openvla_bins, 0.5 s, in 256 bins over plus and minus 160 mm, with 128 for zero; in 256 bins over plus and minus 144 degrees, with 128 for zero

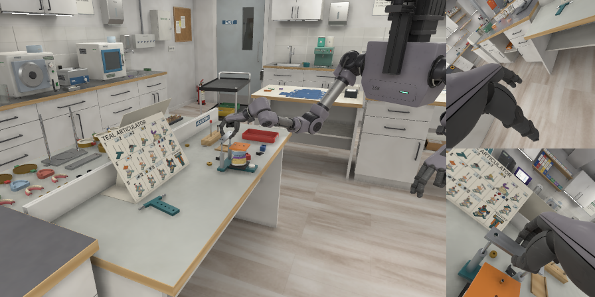R 18 -66 1462, -30 84 45, -89 -41 17, 24, tips 15 28 124, 22 67 125, 5 66 125, -12 43 56, -28 40 51. L 613 116 886, 0 93 37, 91 -15 39, 96, tips 15 10 124, 26 -103 125, 5 -104 125, -11 -40 66, -27 -37 59. Base. Camera 650, 0 -93 -37

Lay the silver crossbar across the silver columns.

126 129 130 126 130 122 23 128 128 128 128 128 128 128 128 128 128 128 128 128 128 128 128 128 128 128 128 128 255 128 128 128 128 128 128 128 128 128 128 128 128 128 128 128 128 128 128
